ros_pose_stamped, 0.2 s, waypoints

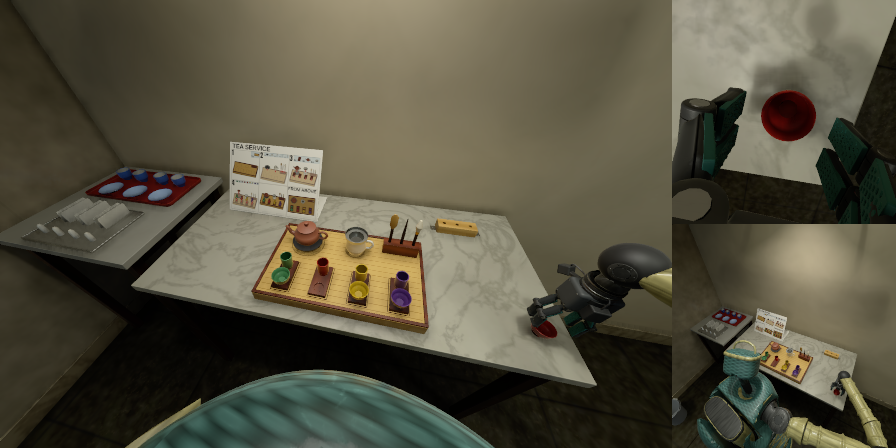R 586 -393 77, 0 0 -100, 9 -100 0, 74. Base. Camera 128 30 654, 69 28 -67, 38 -93 0
pose: {position: {x: 0.5856, y: -0.3929, z: 0.0774}, orientation: {x: -0.999, y: -0.043, z: 0.000, w: 0.001}}
gripper: {position: 0.0745}
base: {forward: 0.0000, left: 0.0000, turn_left: 0.000}

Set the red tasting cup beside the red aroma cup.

pose: {position: {x: 0.5865, y: -0.3953, z: 0.0680}, orientation: {x: -0.999, y: -0.043, z: 0.000, w: 0.001}}
